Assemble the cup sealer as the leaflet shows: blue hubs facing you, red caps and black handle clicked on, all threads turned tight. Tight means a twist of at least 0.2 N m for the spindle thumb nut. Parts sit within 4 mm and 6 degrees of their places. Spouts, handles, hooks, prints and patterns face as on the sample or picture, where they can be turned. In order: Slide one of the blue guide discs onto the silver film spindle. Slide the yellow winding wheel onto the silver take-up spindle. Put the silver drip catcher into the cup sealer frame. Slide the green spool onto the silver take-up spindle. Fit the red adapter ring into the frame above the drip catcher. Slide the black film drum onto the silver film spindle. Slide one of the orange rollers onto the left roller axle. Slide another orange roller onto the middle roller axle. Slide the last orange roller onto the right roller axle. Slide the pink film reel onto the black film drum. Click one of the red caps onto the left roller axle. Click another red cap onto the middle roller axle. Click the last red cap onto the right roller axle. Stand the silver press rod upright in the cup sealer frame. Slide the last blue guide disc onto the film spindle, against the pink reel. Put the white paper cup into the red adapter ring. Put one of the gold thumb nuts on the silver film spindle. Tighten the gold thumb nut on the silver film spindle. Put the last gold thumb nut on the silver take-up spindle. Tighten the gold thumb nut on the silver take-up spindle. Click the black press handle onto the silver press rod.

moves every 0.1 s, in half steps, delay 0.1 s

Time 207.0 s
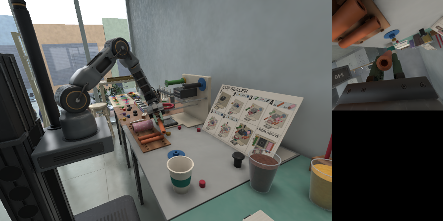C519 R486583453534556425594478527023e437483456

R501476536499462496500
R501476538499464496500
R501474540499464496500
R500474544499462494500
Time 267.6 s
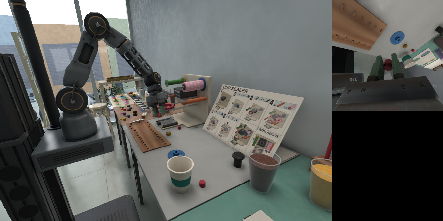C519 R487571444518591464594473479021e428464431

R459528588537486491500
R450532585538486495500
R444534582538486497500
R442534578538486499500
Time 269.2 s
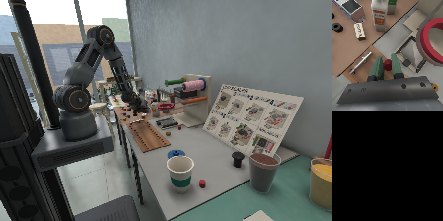C519 R460583513539560570592474471021e425474454

R537476554527510474500
R540476547527510474500
R542476543525512473500
R543476539523514473500
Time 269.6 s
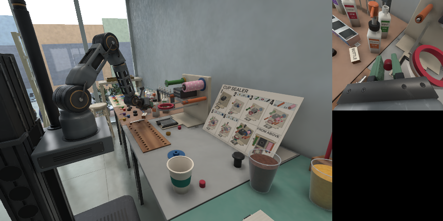C519 R469578525553536577584465459021e427481461

R543476533522516471500
R542476527520518471500
R541476523518518471500
R541478519516520472500
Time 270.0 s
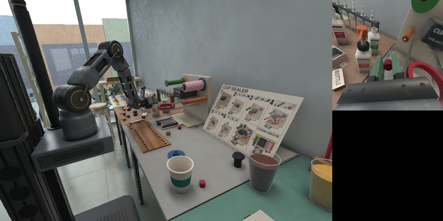C519 R478572532568510573569456442021e429489468

R538480515515520472500
R536482512513520474500
R535484508511520476500
R531488506510518481500
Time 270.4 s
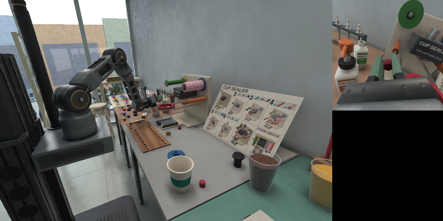C519 R487568535578488562550451428021e431498473

R527492505506514485500
R523496503505510489500
R517498504
R510498503
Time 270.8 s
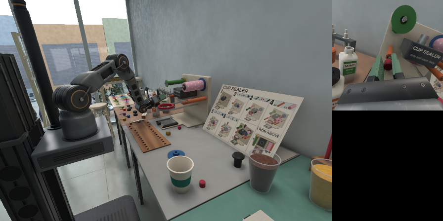C519 R492567536581477553537450422021e432503475

R504498499500502500500
R500500500
hold
hold
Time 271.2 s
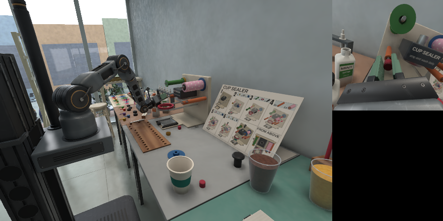C519 R493566536582477553537450421021e432503475

hold
R508500503
R515500508
R519500508
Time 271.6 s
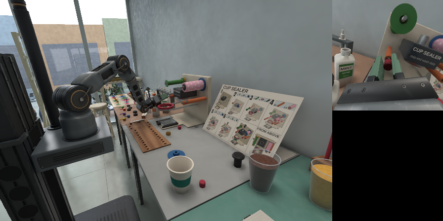C519 R495567537582477553536450421021e433504475

R519500508500498500500
R521500509
R526500513
R524500511
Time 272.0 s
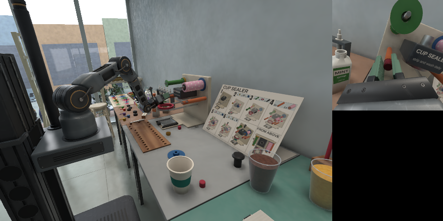C519 R498567539581477553537450422021e435506474

R526500513
R526500515
R524500513
hold
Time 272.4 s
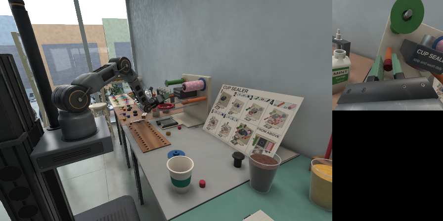C519 R499567539581477553537450422021e435506474

hold
R513500508
R506500503
R500500502
R496500499
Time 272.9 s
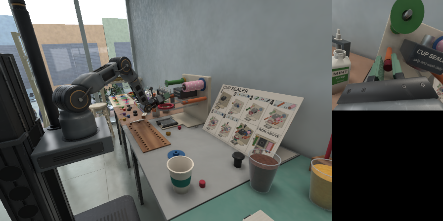C519 R499567539581477553537450422021e435506474

hold
R496500499
hold
hold
R494500499500500500510
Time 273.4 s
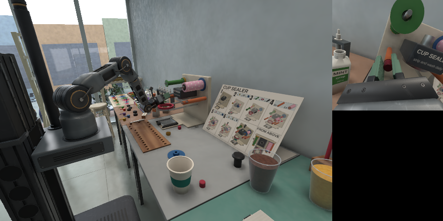C519 R499567539581477553537450422021e435505474

hold
R494500499
hold
hold
R502500498
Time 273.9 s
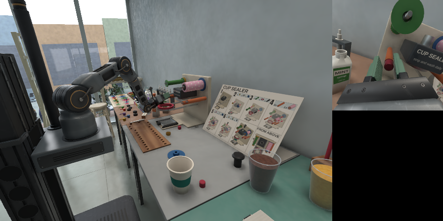C519 R498567539581477553537450422031e435505474

hold
hold
R502500500
hold
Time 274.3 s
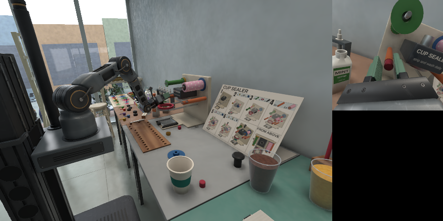C519 R498566539581477553537450422031e435505474

hold
hold
R489500495
R476500489
R463498483498500502500
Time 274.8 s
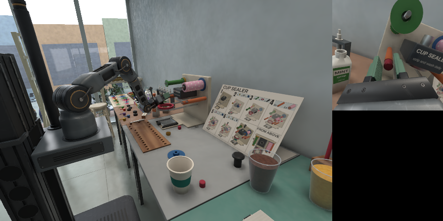C519 R497567538581477553537450422031e434504474

R459498479495498507504
R459498477490496515500
R464496474485494522500
R466498470482494529500
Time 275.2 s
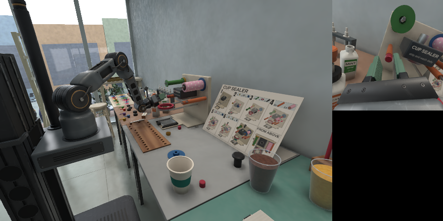C519 R489566534582484555541449424031e430498473

R470502468480494531500
R471504463480494531500
R473504459480494531500
R470506455480496533500
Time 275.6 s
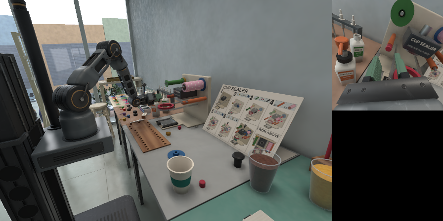C519 R481567526579514560558450436035e425481463

R472508451480498533500
R473508449480498533500
R477506448480500533500
R486504451482502533500
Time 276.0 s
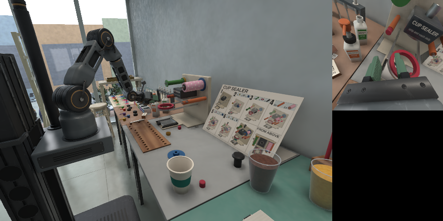C519 R475568515570542557571457444035e420470451

R496502456484504534500
R513498460487506536500
R528492464488506536500
R544488466490506536500
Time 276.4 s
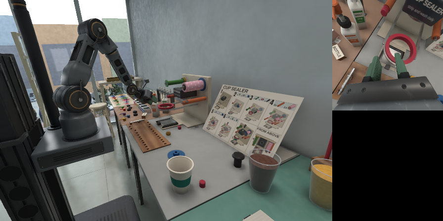C519 R476568505558565549579470446035e419464441

R558484464490508536500
R560488450488506536500
R554494435487502536500
R548500419482500533500
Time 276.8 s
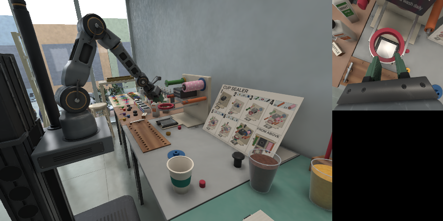C519 R487565497543580541582485445035e422464436

R541508408478500531500
R538514400475500527500
R535516397473498526500
R535518397473498522500
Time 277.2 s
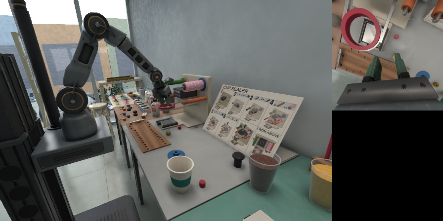C519 R498567474520595525584496446035e431465429

R535520395470498520500
R537520394470496518500
R537522396470496516500
R537524398472496514500
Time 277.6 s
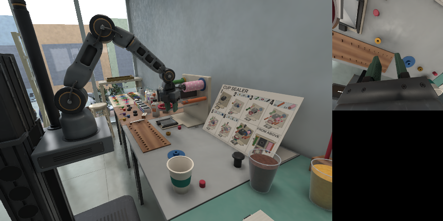C519 R505570454507600507585498448035e438469427

R537524398472496514500
R537526398472494514500
R537528398471494512500
R535528399473494510500
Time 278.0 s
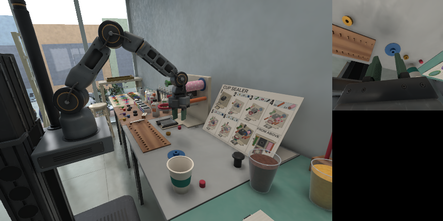C519 R514576428495598483588497452035e450477422

R535528399473492512500
R533530399473492512500
R529532399473492512500
R527532398473492512500
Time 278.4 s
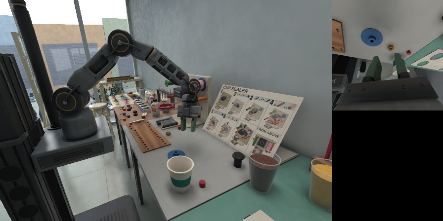C519 R522582405487592464590496457035e460487416

R525532398473494512500
R521536398475494511500
R517538399475492513500
R514538405475492513500
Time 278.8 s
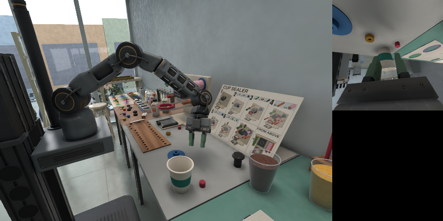C519 R526588382480582447592497461035e467500409

R510538418479494511500
R504536435485494508500
R502532451489494506500
R502524471492496503500
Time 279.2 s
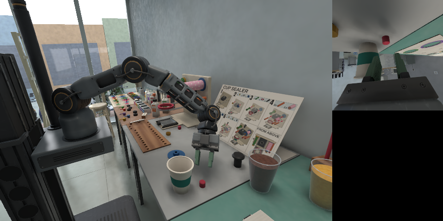C519 R528596364476572435594499465035e471511403

R500518486
R499510496
hold
hold
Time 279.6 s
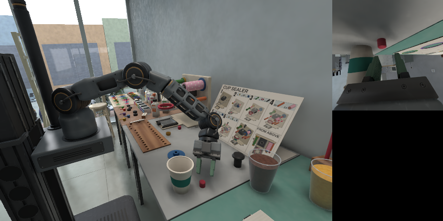C519 R528599361476570433594499466035e472513402

R500500500
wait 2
R494510501
R488520502
R487532496498500500500
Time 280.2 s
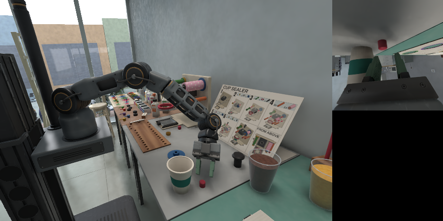C519 R526601361476570433594499466035e472513402

R493538491
R495532491
R497520492
hold
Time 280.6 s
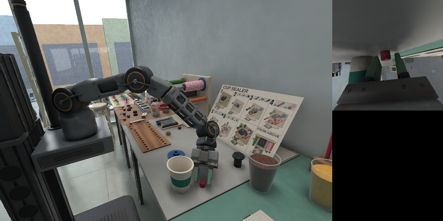C519 R525608359476570432594499466035e473518401

hold
R500500500500500500477
R500500500
hold
hold
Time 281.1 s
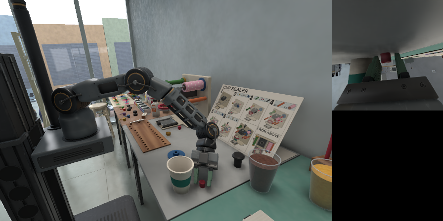C519 R525608359476570433594499466032e473518401

hold
hold
hold
hold
R500488500
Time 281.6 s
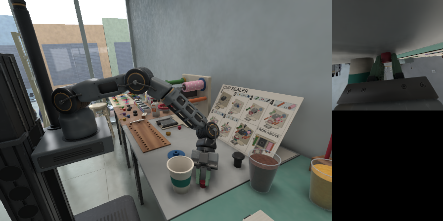C519 R525608359476570433594499466021e473518401

R500476502
R504466516501500496500
R508464533502500488500
R514476561503500477500
